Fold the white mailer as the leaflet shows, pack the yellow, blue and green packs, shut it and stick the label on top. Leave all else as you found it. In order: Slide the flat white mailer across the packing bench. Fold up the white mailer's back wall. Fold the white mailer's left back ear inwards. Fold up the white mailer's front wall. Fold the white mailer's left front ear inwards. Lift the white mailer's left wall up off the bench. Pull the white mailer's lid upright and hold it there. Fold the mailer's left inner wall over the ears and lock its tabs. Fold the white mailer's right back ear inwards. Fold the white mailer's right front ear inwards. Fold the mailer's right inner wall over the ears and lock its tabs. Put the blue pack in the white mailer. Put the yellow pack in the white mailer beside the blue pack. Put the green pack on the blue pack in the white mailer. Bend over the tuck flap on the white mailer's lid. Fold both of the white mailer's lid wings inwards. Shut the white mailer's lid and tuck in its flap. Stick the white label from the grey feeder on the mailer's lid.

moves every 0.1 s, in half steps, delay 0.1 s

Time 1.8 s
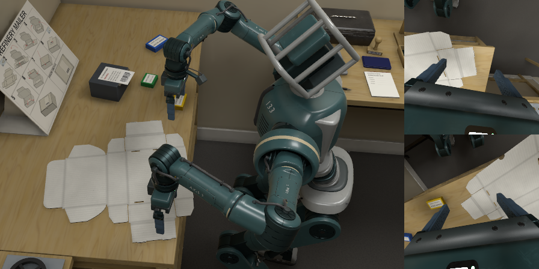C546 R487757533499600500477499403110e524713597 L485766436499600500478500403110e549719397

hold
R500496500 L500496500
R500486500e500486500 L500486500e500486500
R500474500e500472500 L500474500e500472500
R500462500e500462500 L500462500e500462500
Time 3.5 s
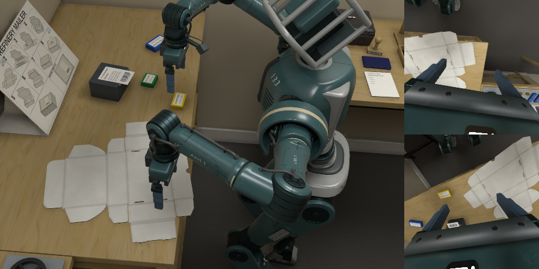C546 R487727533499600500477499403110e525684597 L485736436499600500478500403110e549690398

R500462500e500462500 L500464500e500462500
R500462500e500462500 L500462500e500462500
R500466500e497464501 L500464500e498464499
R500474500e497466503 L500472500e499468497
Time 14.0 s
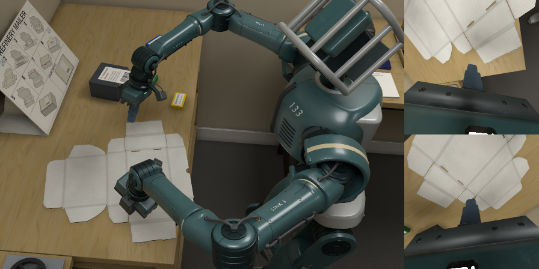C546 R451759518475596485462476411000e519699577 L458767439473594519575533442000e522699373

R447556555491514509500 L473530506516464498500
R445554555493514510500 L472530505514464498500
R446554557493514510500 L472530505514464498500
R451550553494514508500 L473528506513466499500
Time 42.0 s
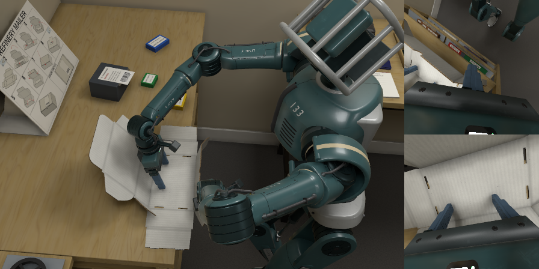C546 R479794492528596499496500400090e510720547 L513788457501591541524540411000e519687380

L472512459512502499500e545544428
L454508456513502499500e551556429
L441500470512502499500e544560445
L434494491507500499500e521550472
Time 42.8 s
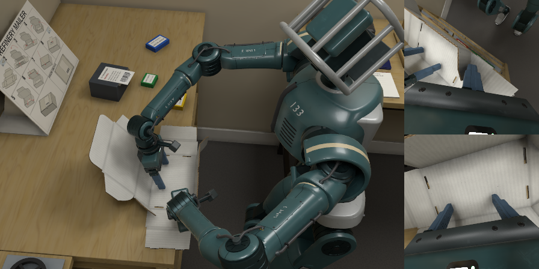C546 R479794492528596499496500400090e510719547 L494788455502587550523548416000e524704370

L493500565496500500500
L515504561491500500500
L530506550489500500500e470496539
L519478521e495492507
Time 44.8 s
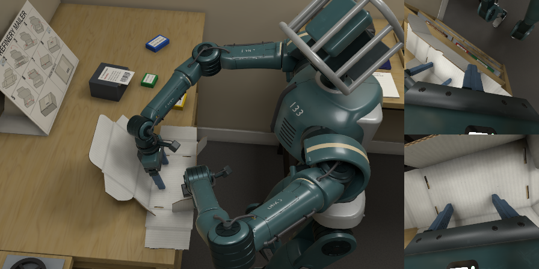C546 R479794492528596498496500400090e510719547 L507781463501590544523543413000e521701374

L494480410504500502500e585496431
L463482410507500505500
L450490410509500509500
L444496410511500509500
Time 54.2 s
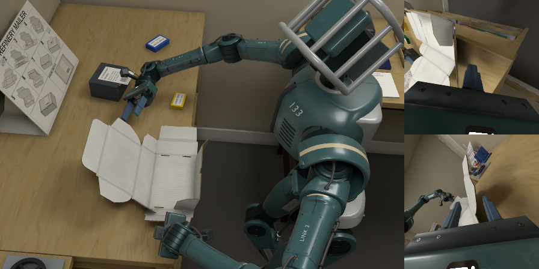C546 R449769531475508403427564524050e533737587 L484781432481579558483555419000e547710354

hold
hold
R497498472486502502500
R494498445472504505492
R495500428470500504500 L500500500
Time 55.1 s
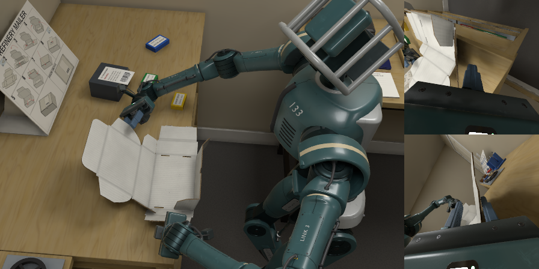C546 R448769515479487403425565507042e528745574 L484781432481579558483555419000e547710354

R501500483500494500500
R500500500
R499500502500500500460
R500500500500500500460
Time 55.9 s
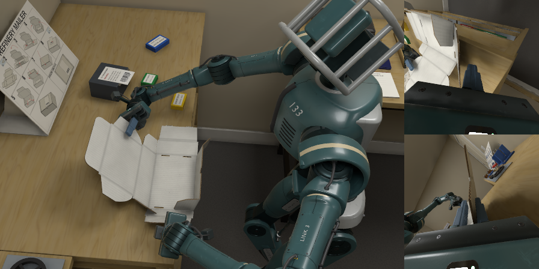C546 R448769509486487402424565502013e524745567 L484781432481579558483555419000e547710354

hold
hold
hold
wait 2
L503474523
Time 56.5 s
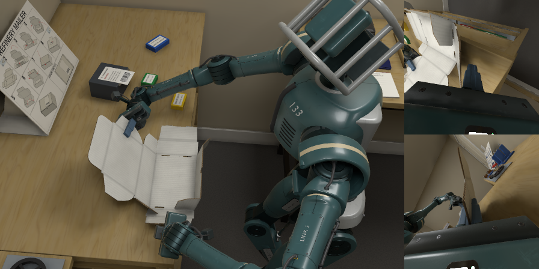C546 R448769509486487402424565502002e524745567 L484781432481579558483555419000e547710354

L505450544
L505444559500498500500
L504454565
L502462571e457480523
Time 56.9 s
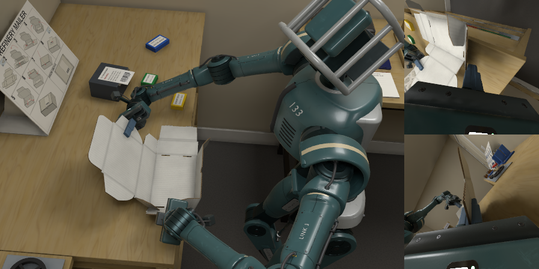C546 R448769509486487402424565502002e524744567 L485773440480579558483555418000e545708355

L500470574e446476533
L500480579
R501500498499500502500 L500490574
R509496500500500509500 L501494548
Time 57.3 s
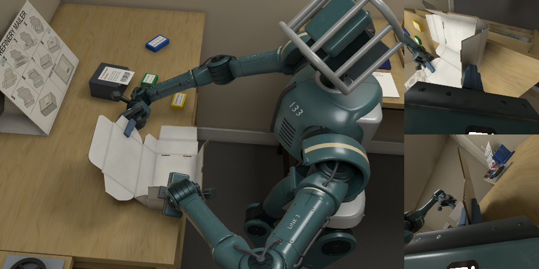C546 R448769509486487402424565502002e524744566 L485766457480579558483555418000e531704364

R518490499500500520500
R522490499500502524500
R525490498501502527500
R527492499501500527500
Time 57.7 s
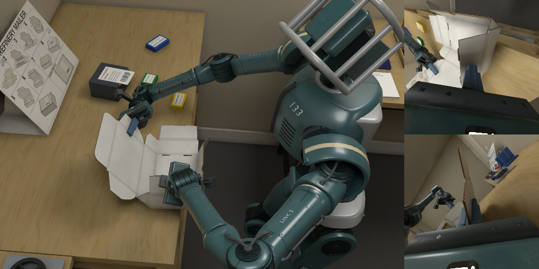C546 R451767509488486402417556502002e526745571 L485766461480579558483555418000e530704365

R529494500499500526500e516500529
R531498498500500524500e517500527
R532500497502500525500e519504526
R533502499502500525500
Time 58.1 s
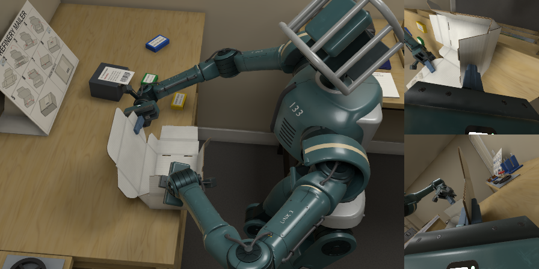C546 R457764509490484402407538503002e531745578 L486766461480579558483555419000e530704365

R533504499501500527500
R536506498500498524500
R540510498502498525500
R545512498502498525500
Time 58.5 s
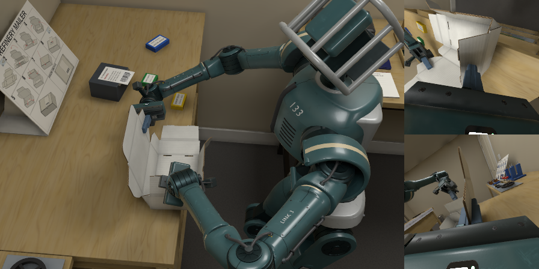C546 R463761509493483402402519503002e535746583 L486766461480579558483555419000e530704365

R545516498501500522500
R545518498501500522500
R543520497502498521500
R529520498501498512500
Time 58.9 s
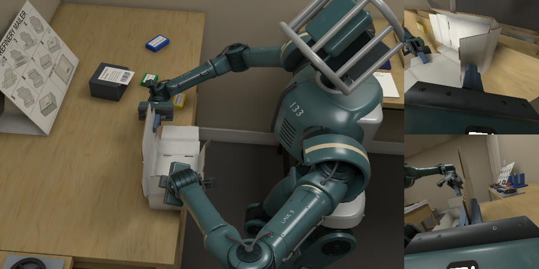C546 R472760508496482402400499504002e541747588 L486766461480579558483555419000e530704365

hold
hold
L495510507497500501525
L491518509494500499500
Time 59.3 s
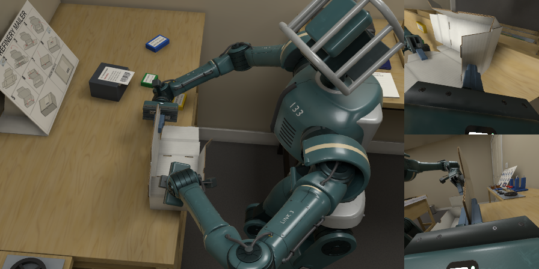C546 R474760508497482402400495504002e541747589 L486766461480579558483555418000e530704365

L490524513491498500500
L494522515492496499526
L505516509493486490500
L519510502497474481518
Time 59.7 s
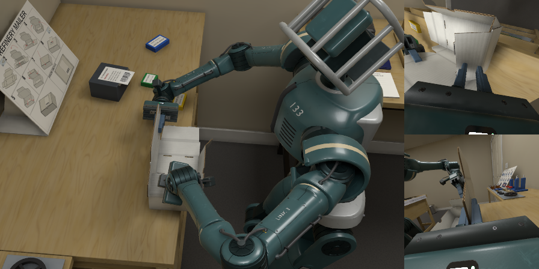C546 R474760508497482402400495504002e542747589 L485769463480582553484551416026e526704368

L526508501499468478500
L527508499502468477511
L527510499500468476500
L527508499500468476510e497492501
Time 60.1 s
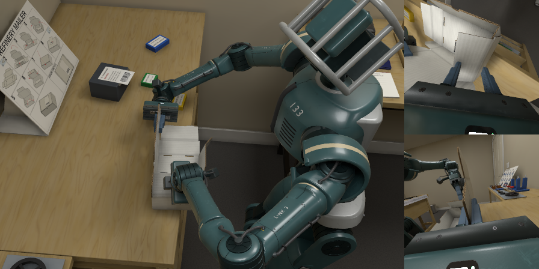C546 R474760508499483402400495502002e541747588 L490771463481585549513551415054e526704369

L529510498500468476500
L529508500502468477510
L529512498500468476500
L529508500499468478510
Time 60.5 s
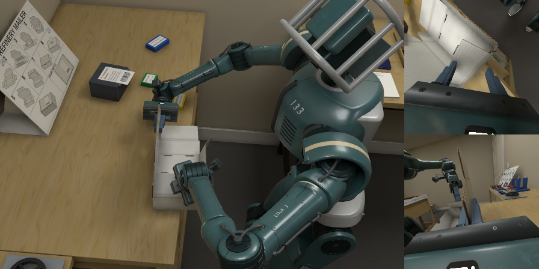C546 R474760508499483402400495502002e541746588 L495773462484588545538548421071e526703369

L529508500499470478500
L529506500500470476509
L527508499500470476500
L524508500501470478497
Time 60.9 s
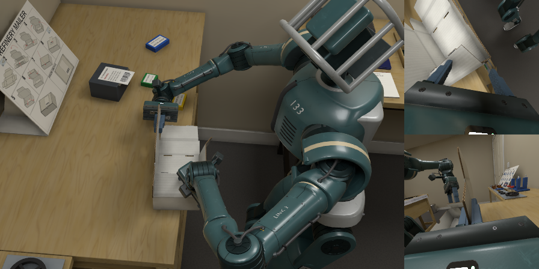C546 R474760508499483401400495502002e541746588 L501774462489590542565539435090e526704369

L515510505501474487500
L502512510503476499496
L496514514504478506500e492504508
L494514513503482508493e490506507
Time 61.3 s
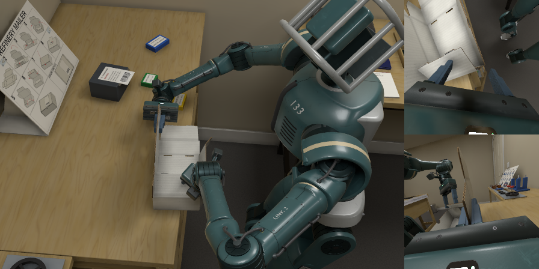C546 R474760508499483401400495502002e541746588 L504775463486590542579536450083e525706369

L487510510504500511500
L482508505506520511492
L479508504507530514500
L481510505505530513500
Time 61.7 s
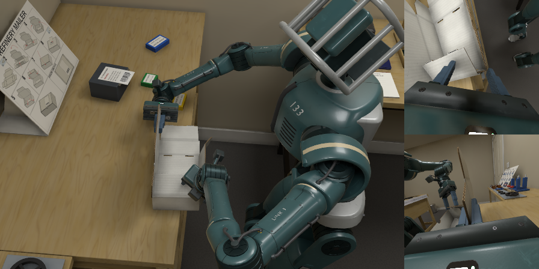C546 R474760508499483401400495502002e541746588 L502777465481586547573544449068e526707368

L483512503499522506500
L488514503492516499500
L490518502486514496500
L492518503486514496496
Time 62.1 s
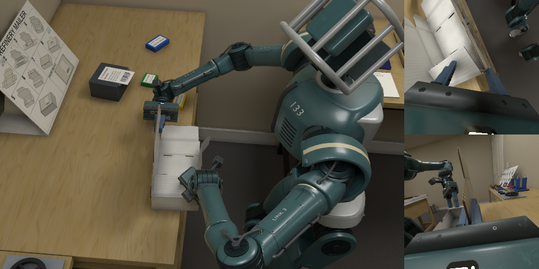C546 R474760508498483402400494503002e541746588 L500779465486587548564545437069e524706370

L495516502489520495500
L497512503493528497494
L497512501493534497500
L497510501495534498495e485496520
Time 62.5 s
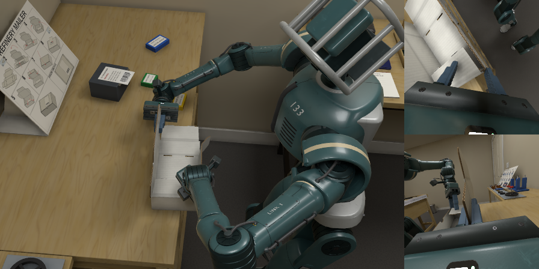C546 R474760508498483402400495503002e541747588 L501781464496591542554537425062e521705374

L500510500493534495500e484496521
Re501504498 L500510500493534497494e484500521
L503510499493536497500e482500521
Re501500494 L500510500495534498496
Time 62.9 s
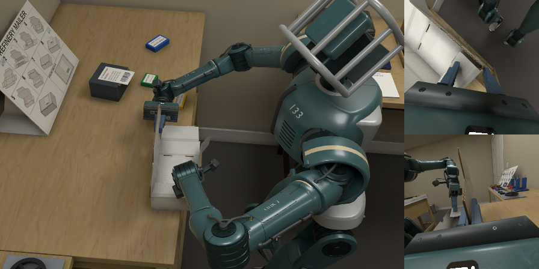C546 R474760508498483402400495503002e541747589 L501782464507592537538532413053e518705377

L493514497490526509500e485494520
Re503514499 L484514497486520522496
L477510498486516531500
L475514498485514533495e487484525
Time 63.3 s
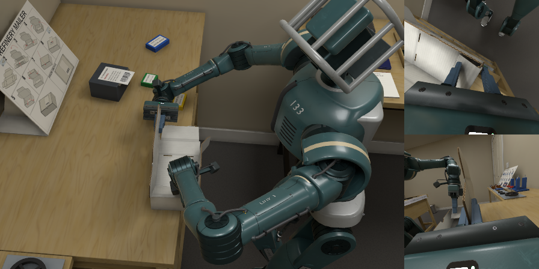C546 R474760508498483402400495503002e541747589 L499784464506596528515527405046e515703382

L472510499485514533500e486478522
L470510500487514534496e486484527
L471512500488514532500e487492525
L471512502488512532500
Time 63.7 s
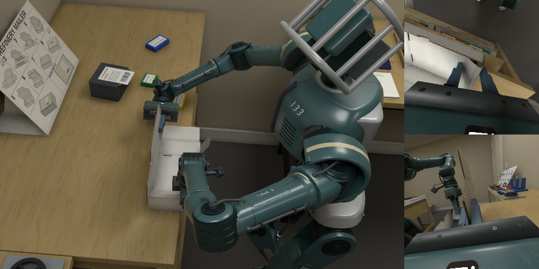C546 R474760508497482402400495504002e542747589 L495786463486597519500519402039e512700387

L467512501487506529500
L462514501488500527500
L462514501489496526500
L462514501489494526500
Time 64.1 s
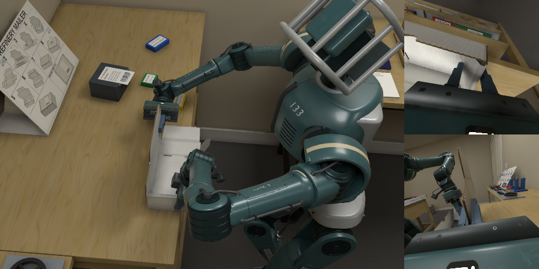C546 R474760508497482402400495504002e542747589 L489787463467594511493509401038e509701392

L462512501489494526500
L466512503490494524493
L472506499492498523500
L479502493493500521486
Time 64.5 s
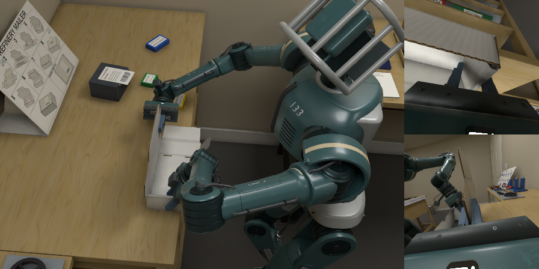C546 R474760508497482402400495504003e542747589 L483789464452588503496501400038e507703397

L481500494494500519500
L480500496494500519490
L477502492492498518500
L475502491492496518490
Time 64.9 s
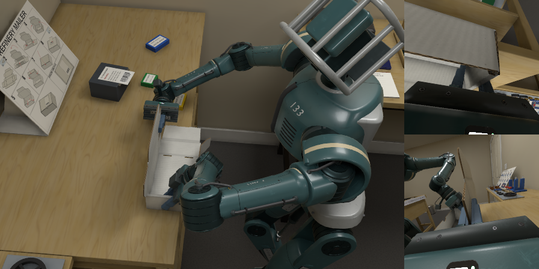C546 R474760508496482402400494505003e542747589 L480788462439580502494498400024e506705398

L475502491491496520490
L477502492489496519490
L481504494492494514491
L485506500494496508493
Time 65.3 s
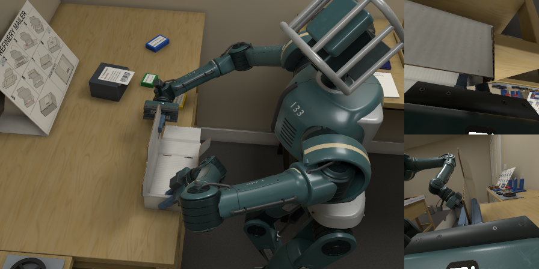C546 R474760509496482402400494505003e542747589 L478787460431573500494494400014e506705399

L487508501496496505494
L488508501497494503494
L487508501497492503494
hold
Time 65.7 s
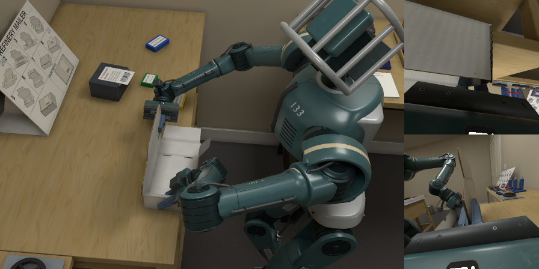C546 R474760509496482402400494505003e542747589 L477787460430571501493494400012e506706399

hold
L487518499
L487528499
L487538499
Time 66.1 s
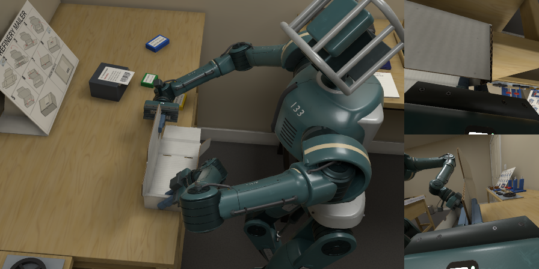C546 R474760509496482402400494506003e542747589 L477787460430571501493495400011e506706399

R504520495 L488546497
L490546498
hold
hold
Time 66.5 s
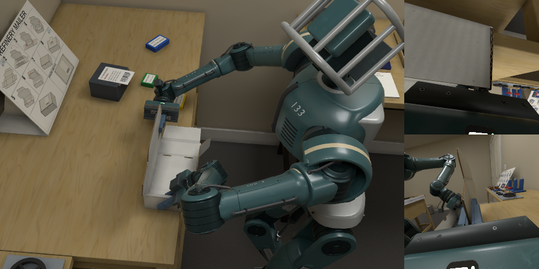C546 R474760509496482402400494506003e542747589 L477788460429570502492495400011e506707399

hold
R502516496502496495527 L495530498494492499500
R501510498502496496500 L496520500496494500500
R495494502498500499500 L498510499497498501500
R496490509499500502500 L500502500498500499500
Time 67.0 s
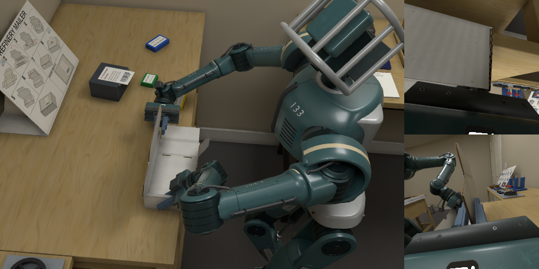C546 R474761508496482402400494505023e542747589 L477789461429570503493497400010e506707398

R500500544499500502500 L501500498498500499500
R502512584 L499502497499500497500
R502522604502500501500 L499504497500498496500
R503522597505500504470 L498504499498498495500
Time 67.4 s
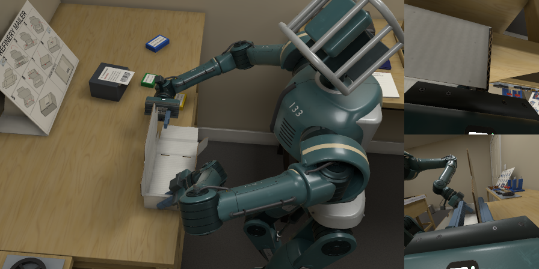C546 R474762517496482402400493505030e544746591 L477788461429571504492498400009e506707398

R499522567513498510500 L498504499498498495500
R495522537522496519500 L498506499499498493500
R491522516527494523500e481474503 L499508497
R492522508529494524500 L499510497501498494500
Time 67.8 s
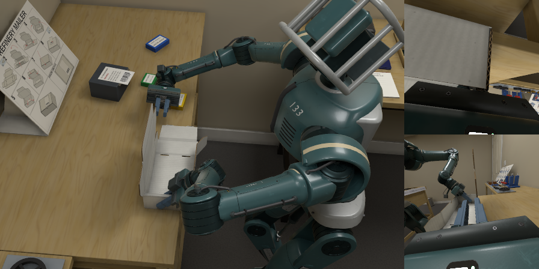C546 R474766533499493400401483502006e544742594 L476788461431573504493498400009e507706398

R490522507530494522500 L499510497501498492500
R490522507528496521500 L496512498500498491500
R490522507527496523500 L496514498500500491500
R490520507529494524500 L499514497500500491500
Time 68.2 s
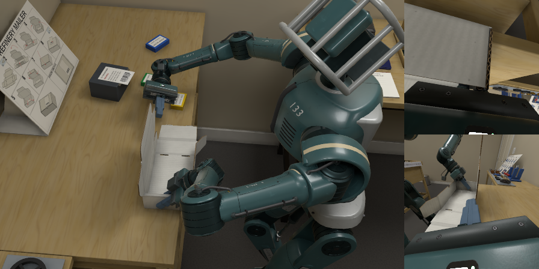C546 R473770534502512401405470494000e542739594 L476788461433574504493499400009e507706397

R488520508530494522500 L499514497500498489500
R488520508530496522500 L499516497500498489500
R490522509528496521500 L499516497500498489500
R487520510527494523500 L499518497500500489500
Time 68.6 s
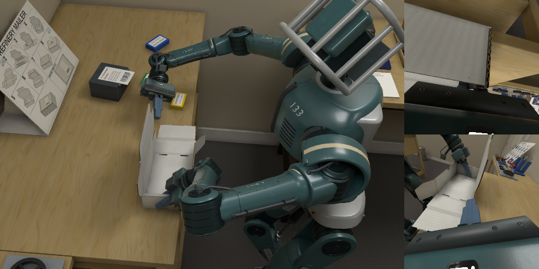C546 R471774536502533406412457483000e541735596 L476788461435576504494500400010e507705397

R487522510527494523500 L499520497
R487520510530496522500 L499522497e498502504
R489520510530496522500 L499522497
R487518510526496520500 L499526497
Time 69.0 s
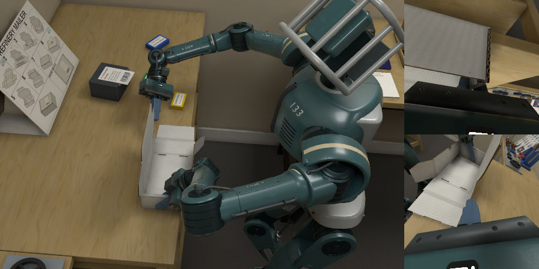C546 R469778538499552414421448469000e541731597 L476789461437577504494500400009e507705397

R490514507516496514500 L499528497
hold
hold
hold
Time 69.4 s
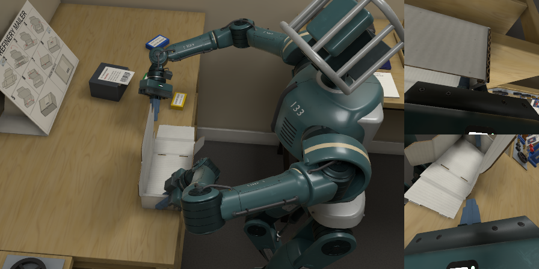C546 R467780539495561421427444461000e541729598 L476789461437577504494500400009e507705397

hold
hold
R494504499
R494506499
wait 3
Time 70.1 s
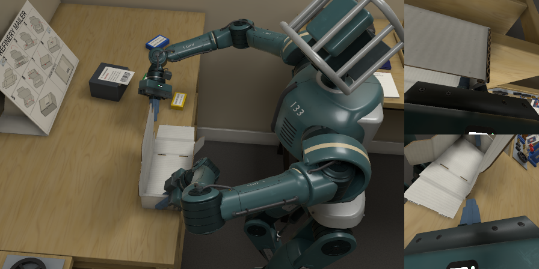C546 R467781539495561421427444461000e541730598 L476789461437578504494500400009e507705397

R483522460501502498500
R477540424502502501500
R502544431506504507500
R535534465511508514500
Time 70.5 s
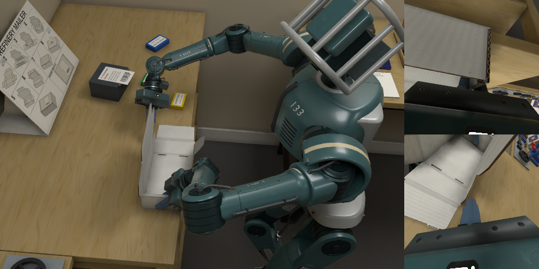C546 R465786528493562422428443461000e538733594 L476790461437578504494500400010e507705397

R547522482519512521500 L499526497500498496500
R539514480524512524500
R529510478525510527500e522462529
R521508481524506526500
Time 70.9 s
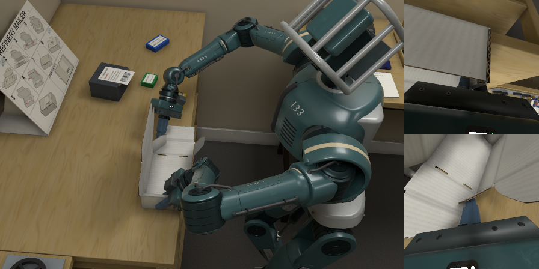C546 R474789524475571434435437457000e546728602 L476790461437578504494500400009e507705397

R514506482523496523500
R509506484525486522500
R504506486527480523500
R502506486525478522500
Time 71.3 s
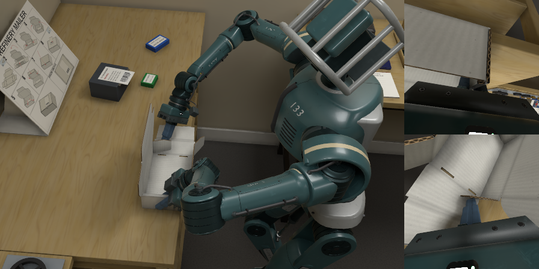C546 R477790521467576444448436444000e545724603 L476790461437578504494500400009e507705397

R502506486525478522500
R502504486527480523500
R502504486527480523500
R500506485527482518500
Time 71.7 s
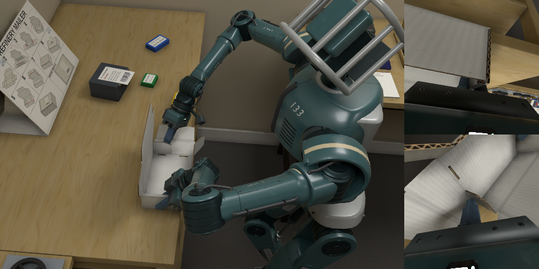C546 R478790518461580455471442424000e542723600 L476790461437578504494500400009e507705397

R496506474530488511500
R487504459534498506500
R472504450534504502500
R464498453529506498500
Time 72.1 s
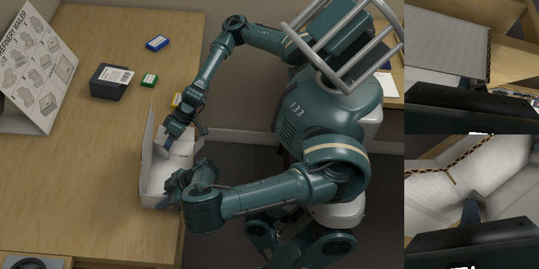C546 R477791512457585470478458412000e535724595 L476790461437578504494500400009e507705397

R482472477516502489500
R510446507502498481500
R532436527493496475500
R549442528489494471500
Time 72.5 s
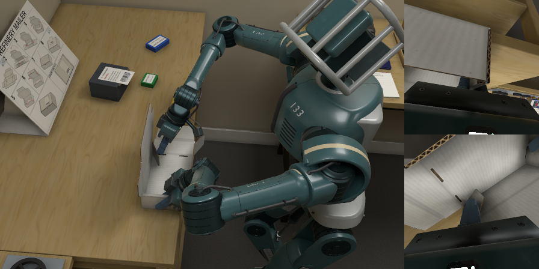C546 R477782510467592477474468409000e528718589 L476790461437578504494500400009e507705397

R575458522485494469500
R600476520483494469500
R613488517485494469500
R610494514487494475500
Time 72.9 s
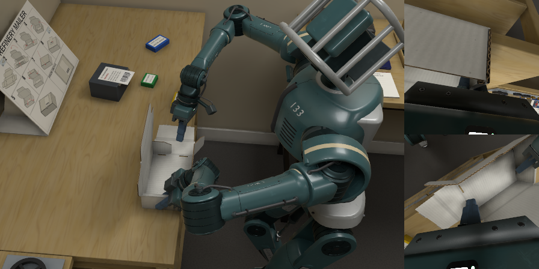C546 R493775514485593467471464411000e535716596 L476790461437578504494500400009e507705397

R597516508490496483500e546502534
R577544503493498490500
R538572508494500493500
R503584519492500494500
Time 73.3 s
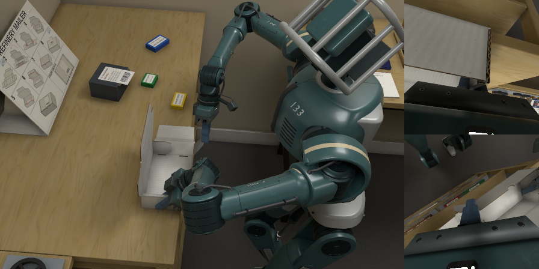C546 R512782516496592461469462413000e545719604 L476790461437578504494500400009e507705397

R473562536486500496500
R456528546483500499500
R437506538487500501500
R427504518491500500500
